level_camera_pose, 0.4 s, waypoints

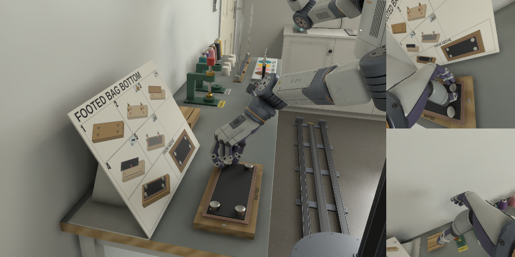R 119 56 1392, -53 57 -62, -71 11 70, 96, tips 15 -12 123, 21 106 124, 4 106 125, -13 107 122, -28 104 102. L 100 473 789, 0 100 0, 97 0 24, 25, tips 15 -27 124, 24 -66 126, 6 -67 126, -10 -40 66, -22 -39 59. Base. Camera 515, 1 43 90, 100 -2 0
R530514598447557438429511570096t500500500i500500500m500500500r500500500l500500500 L525618447500600500597500524025t500500500i500500500m500500500r500500500l500500500 B500500500

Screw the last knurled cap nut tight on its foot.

R530514598448557437428511569096 L525618448500600500537500593024t499500500i500501500m500501500 B500501500
